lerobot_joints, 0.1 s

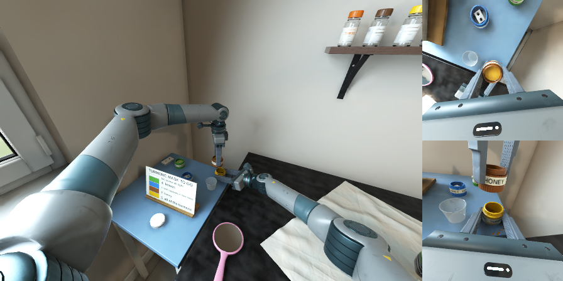R joints 67 -7 -93 42 -27 25 -87, 735 313 18, 20 92 -34, 98 -21 0, 56. L joints 97 39 -104 73 98 -82 157, 725 329 116, 0 0 -100, 84 55 0, 56. Torso joints 617. Base. Camera 136 46 617, 76 41 -51, 48 -88 0
{"right_j1.pos": 67.0, "right_j2.pos": -6.7, "right_j3.pos": -93.0, "right_j4.pos": 42.3, "right_j5.pos": -27.3, "right_j6.pos": 24.6, "right_j7.pos": -86.9, "right_grip.pos": 44, "left_j1.pos": 97.0, "left_j2.pos": 38.9, "left_j3.pos": -103.9, "left_j4.pos": 73.4, "left_j5.pos": 97.8, "left_j6.pos": -82.2, "left_j7.pos": 156.6, "left_grip.pos": 44, "t1.pos": 617.4, "forward.pos": 0.0, "left.pos": 0.0, "turn_left.pos": 0.0}

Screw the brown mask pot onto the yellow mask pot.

{"right_j1.pos": 67.0, "right_j2.pos": -6.8, "right_j3.pos": -93.0, "right_j4.pos": 42.1, "right_j5.pos": -27.3, "right_j6.pos": 24.7, "right_j7.pos": -86.8, "right_grip.pos": 36, "left_j1.pos": 94.9, "left_j2.pos": 36.9, "left_j3.pos": -104.1, "left_j4.pos": 71.0, "left_j5.pos": 97.2, "left_j6.pos": -80.4, "left_j7.pos": 163.8, "left_grip.pos": 36, "t1.pos": 617.3, "forward.pos": -0.1, "left.pos": 0.0, "turn_left.pos": 0.0}
